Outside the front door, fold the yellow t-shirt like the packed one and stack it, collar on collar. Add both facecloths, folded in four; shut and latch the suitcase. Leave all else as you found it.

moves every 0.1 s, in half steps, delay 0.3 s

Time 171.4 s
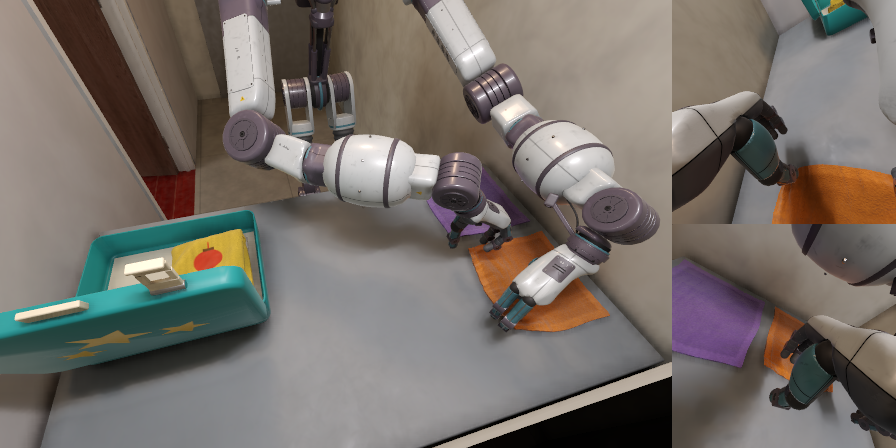C550 R588650364499600500600501507062t522516653i530599655m506599654e458605399 L599652323500600500578500562062t521484653i530401654m506401654e606597446

R541518509500494500500 L537520511500506500500
R536518507500492498500 L529518508500504500500
R532518506500494498500 L525516508500504500500
R526516506498496500500 L522514506
R514508503 L514508503
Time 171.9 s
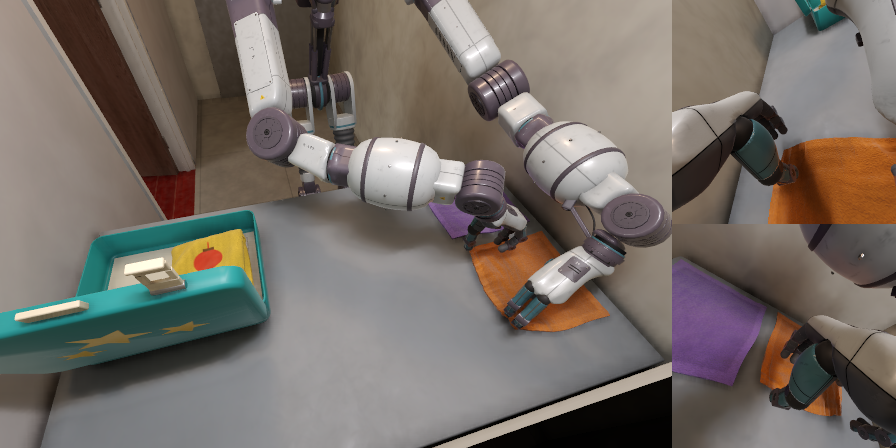C550 R601655366499600500599501514062t522516653i530599655m506599654e472604401 L610657326500600500582500558062t521484653i530401654m506401654e609594445

R504502500
hold
hold
hold
hold
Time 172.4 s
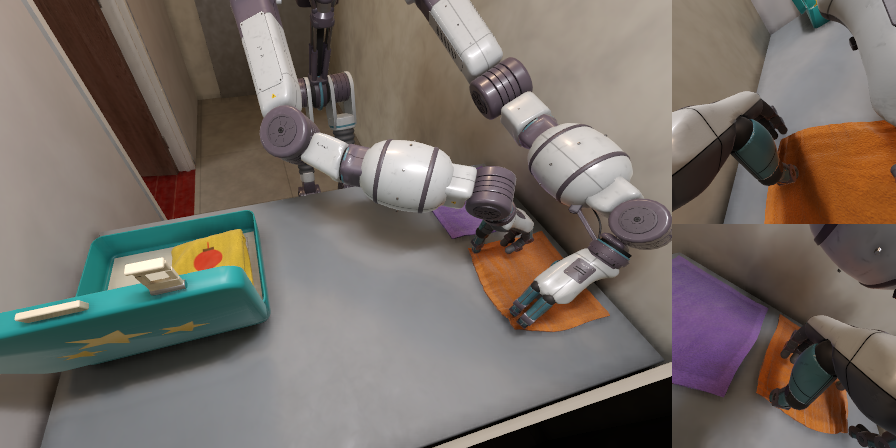C550 R606658367499600500599501517062t522516653i530599655m506599654e478603403 L614659327500600500583501556062t521484653i530401654m506401654e609593444

R504508500 L502510500
R504516500 L502518500
R506524502 L502524502
R506526500 L502524502
R508524501 L502524502
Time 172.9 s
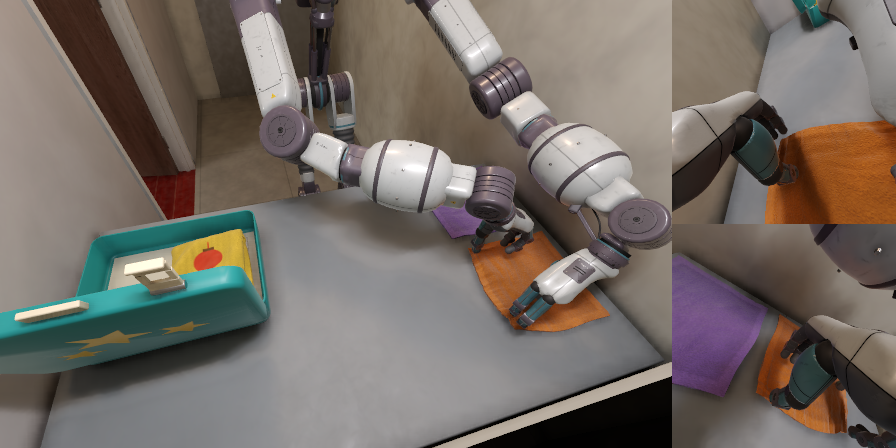C550 R607659367500600500599500517062t522516653i530599655m506599654e479604403 L615661327500600500583500556062t521484653i530401654m506401654e608593444

R506518498 L502520500
R504510498 L502510500
hold
R500500502
hold
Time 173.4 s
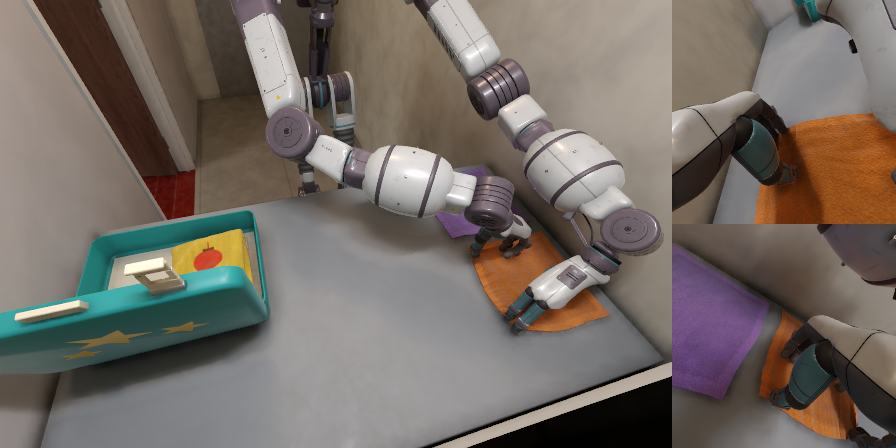C550 R608665367499600500599501517062t522516653i530599655m506599654e481605405 L615667328500600500583500556062t521484653i530401654m506401654e607593443

hold
R500502500 L500504500
R500506500 L500506500
R500508500 L498508500
R500508500 L500508500
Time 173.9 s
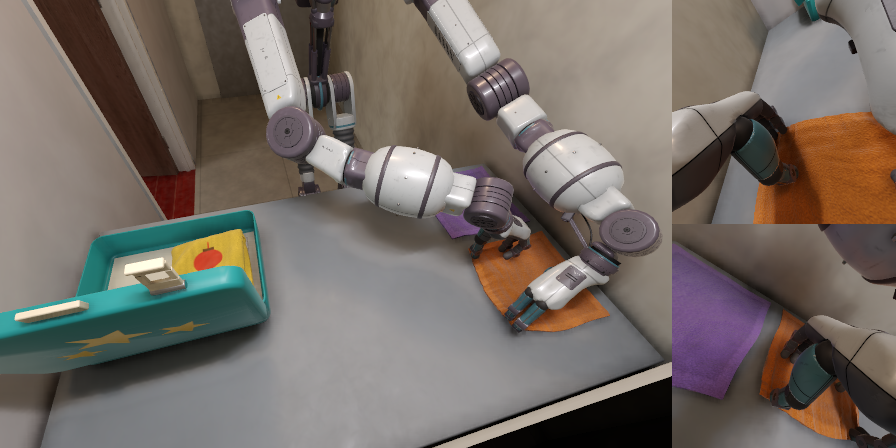C550 R608665368500600500599500517062t522516653i530599655m506599654e481605405 L615667328500600500583500556062t521484653i530401654m506401654e607593443

R500508500 L500508500m500500501
R500508500 L500508500
hold
Rt500501500 Lt500499500
Ri500501500
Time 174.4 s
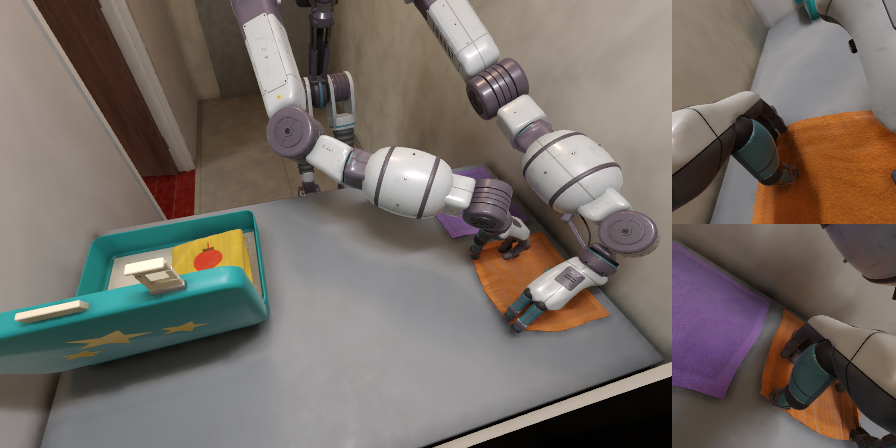C550 R608666368500600500599500517062t521516653i530599655m506599654e481605406 L615668328500600499583500556062t521484653i530401654m506401654e606593442

Lm500499501
R500508498t500502501i500498500m500499501 Lt500497500i500502500m500501500
Rt500506500i500495500m500495500 Lt500494500i500505500m500505500
Rt500509500i500491500m500492500 Lt500491500i500508500m500509500
Rt500512500i500489500m500489500 Lt500488500i500511500m500511500
Rt500511500i500488500m500489500 Lt500488500i500512500m500512500
Rt500511500i500494500m500489500 Lt500489500i500511500m500506500
Rt500505500i500494500m500496500 Lt499490499i500505500m500505500
